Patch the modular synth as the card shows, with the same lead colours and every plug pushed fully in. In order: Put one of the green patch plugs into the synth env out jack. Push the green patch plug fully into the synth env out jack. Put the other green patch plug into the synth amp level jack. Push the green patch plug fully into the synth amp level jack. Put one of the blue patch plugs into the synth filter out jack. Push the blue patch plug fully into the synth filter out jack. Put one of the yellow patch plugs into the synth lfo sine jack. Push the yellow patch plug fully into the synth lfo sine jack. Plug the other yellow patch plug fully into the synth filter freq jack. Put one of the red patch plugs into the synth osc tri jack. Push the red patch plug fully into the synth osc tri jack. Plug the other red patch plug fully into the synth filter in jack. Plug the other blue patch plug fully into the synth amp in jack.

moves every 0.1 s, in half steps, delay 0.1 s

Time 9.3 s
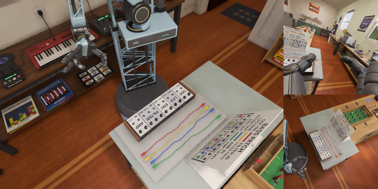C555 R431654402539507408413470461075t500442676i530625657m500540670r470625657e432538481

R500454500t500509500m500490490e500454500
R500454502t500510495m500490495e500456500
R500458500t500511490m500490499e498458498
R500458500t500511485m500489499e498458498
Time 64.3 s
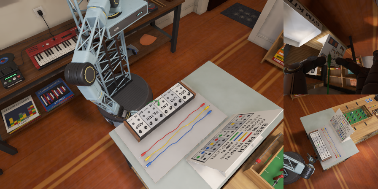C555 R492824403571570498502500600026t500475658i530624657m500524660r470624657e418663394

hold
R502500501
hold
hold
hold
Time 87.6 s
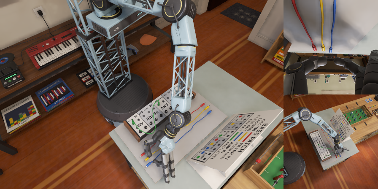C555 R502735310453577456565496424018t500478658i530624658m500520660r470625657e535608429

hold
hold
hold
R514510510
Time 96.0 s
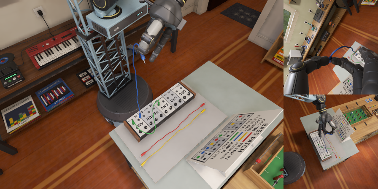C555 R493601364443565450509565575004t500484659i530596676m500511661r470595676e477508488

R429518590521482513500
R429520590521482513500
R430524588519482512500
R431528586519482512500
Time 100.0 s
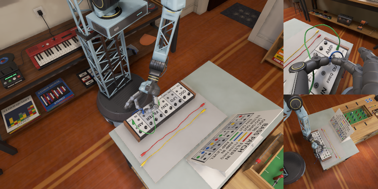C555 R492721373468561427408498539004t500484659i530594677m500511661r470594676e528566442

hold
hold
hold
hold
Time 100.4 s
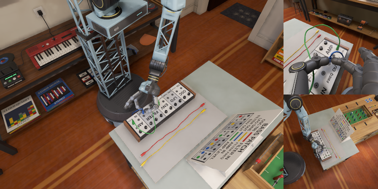C555 R492721373468561427408498539004t500484659i530594677m500511661r470594676e528566442

hold
hold
hold
hold
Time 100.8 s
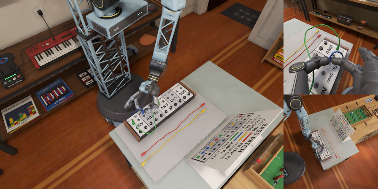C555 R492721373468561427408498539004t500484659i530594677m500511661r470594676e528566442

hold
hold
hold
R500502500
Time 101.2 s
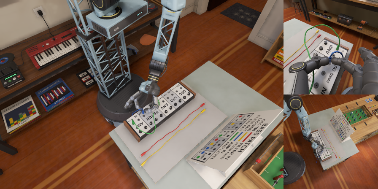C555 R492721373468561427408498539004t500484659i530594677m500511661r470594676e528566442

R502510501
R504516501
R504518501
R502514501
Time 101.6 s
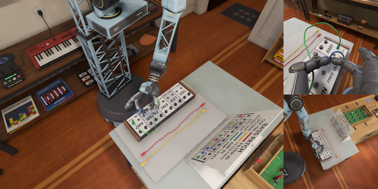C555 R493724373468561427408498539004t500484659i530594677m500511661r470594676e529569441

R500510500
R500508500
R500506500
R500504500
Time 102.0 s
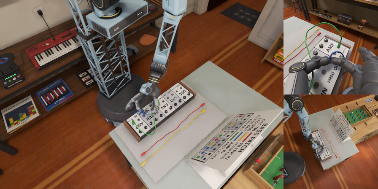C555 R493726373468561427408498539004t500484659i530594677m500511661r470594676e530571441

R500502500
hold
hold
hold
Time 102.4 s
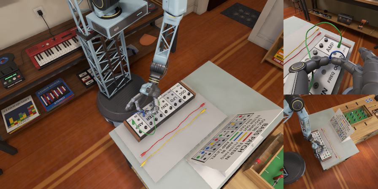C555 R493726373468561427408498539004t500484659i530594677m500511661r470594676e530571440

R498504499
R498506499
R500508500
R500508500t500512493m500482489
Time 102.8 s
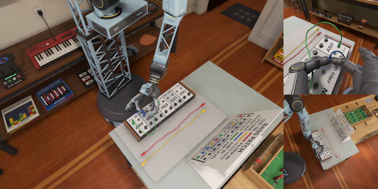C555 R493727373468561427408498539004t500484659i530594677m500511661r470594676e530572440

Rt500513492m500479487
Rt500515491m500477485
Rt500517489m500475482
Rt500518488m500472480
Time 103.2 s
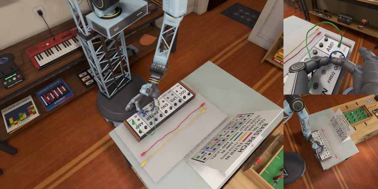C555 R493727373468561427408498539004t500484659i530594677m500511661r470594676e530572440

Rt500519487m500471479
hold
hold
hold
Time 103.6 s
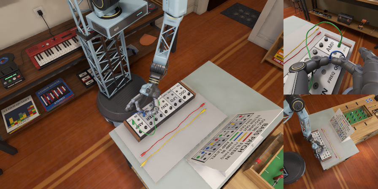C555 R493727373468561427408498539004t500484659i530594677m500511661r470594676e530572440

hold
hold
hold
Ri500501499r500501500
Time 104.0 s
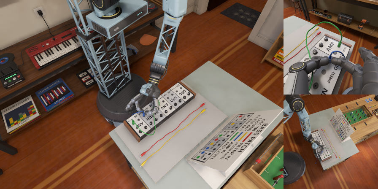C555 R493727373468561427408498539004t500484659i530594677m500511661r470594676e530572440

Rt500513491i500510495m500480486r500509496
Rt500503497i500520489m500496495r500517491
Rt500496499i500522487m500506499r500522486
Rt500495499i500516489m500508499r500520486
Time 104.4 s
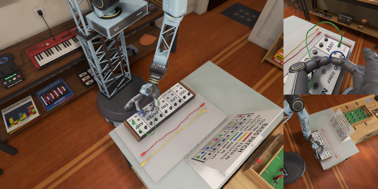C555 R493728373468561427408498539005t500484658i530612667m500512659r470610668e530572440

Rt500495500i500513490m500508501r500515489
Rm500504501
Rt500499500m500501500
hold
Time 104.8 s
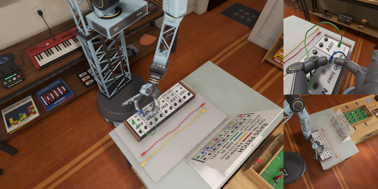C555 R493728373468561427408498539016t500479658i530624657m500519660r470624658e530573440

R498502499504500499500m500499500
R497502497507500498500
R497502497507498496500
R499502498508498494500
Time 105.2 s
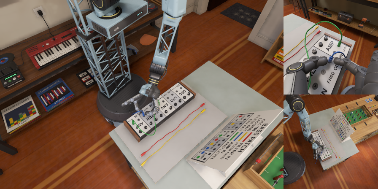C555 R492728372469564429408498539016t500479658i530625657m500518660r470623658e528571439

R499502498508498494500
R497502495507498496500
R497504497507498496500t500501500
R499504498508498494500
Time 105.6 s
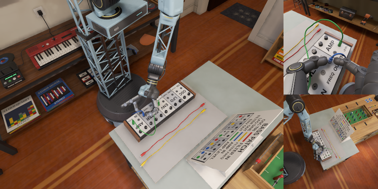C555 R492729372472568432407499537015t500479658i530625657m500518660r470623658e524568436

R497502497508498494500
R497502495507498496500
R499502498507500498500
R501502498505500497500
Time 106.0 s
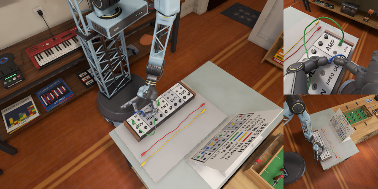C555 R491729371474572436407499536015t500480658i530625657m500518660r470623658e520566434

hold
hold
hold
Rt500501500m500498500
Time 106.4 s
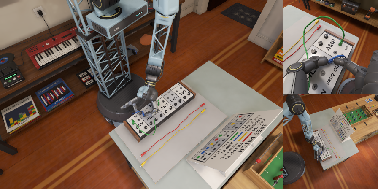C555 R491730371475573436407500536015t500480658i530625657m500518660r470623658e519566433

Rt500505500m500495500
Rm500495500
Rt500504500m500495500
Rt500502498m500494497r500501499
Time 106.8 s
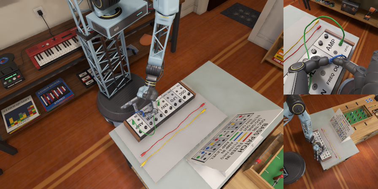C555 R491730371475573436407500536008t500483658i530625657m500515661r470623658e519566433

Rt500509494i500496503m500483490r500498502
Rt500516490i500493506m500474482r500494505
Rt500517489i500492506m500473481r500491507
Ri500492506r500491507
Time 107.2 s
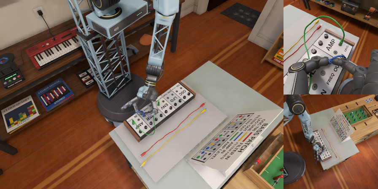C555 R491730371475573436407500536005t500484657i530618662m500512659r470616665e519566433

Rt500517490i500492506m500473482r500494504
Ri500492505r500497502
R499502502i500492505
R499508502i500492505
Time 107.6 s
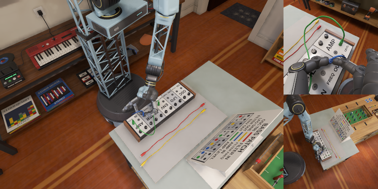C555 R492730371475573436407500536005t500484657i530608669m500512660r470606672e519566433

R500512500i500492505
R498514499i500492505r500502498
R498516501
R499520502
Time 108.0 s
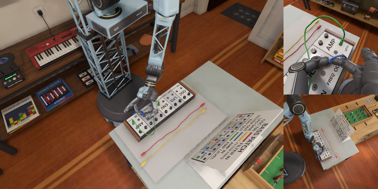C555 R491731371475573436407500536005t500484657i530600675m500512659r470603673e520567432

R499524502
R498524501
R498518501
R498516501
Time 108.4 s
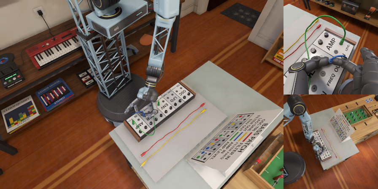C555 R492732371475573436407500536005t500484657i530598675m500512659r470602674e520568432

R499510502
R499502502
hold
hold
